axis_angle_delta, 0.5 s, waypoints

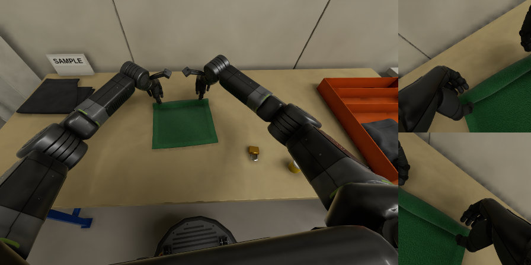R 672 -98 70, -3 14 -99, 100 3 -3, 28, tips 15 26 124, 21 68 125, 4 68 125, -12 69 121, -28 70 109. L 671 87 68, -4 -14 -99, -100 4 3, 29, tips 15 -25 124, 21 -69 125, 4 -68 125, -13 -69 121, -28 -71 109. Base. Head -8 52. Camera 84 -11 586, 58 -9 -81, -14 -99 0

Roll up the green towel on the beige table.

right position: 2.5 -0.1 -1.8; rotation: -0.40 0.60 0.69 4.7; gripper: 3.2; thumb: 0.0 -0.2 0.0; index: 0.0 0.2 0.0; middle: 0.0 0.2 0.0; ring: 0.0 0.2 0.0; little: 0.0 0.2 0.0
left position: 2.4 0.1 -1.8; rotation: 0.36 0.69 -0.63 4.1; gripper: 3.2; thumb: 0.0 0.2 0.0; index: 0.0 -0.1 0.0; middle: 0.0 -0.2 0.0; ring: 0.0 -0.2 0.0; little: 0.0 -0.2 0.0
base: 0.0 0.0 0.0
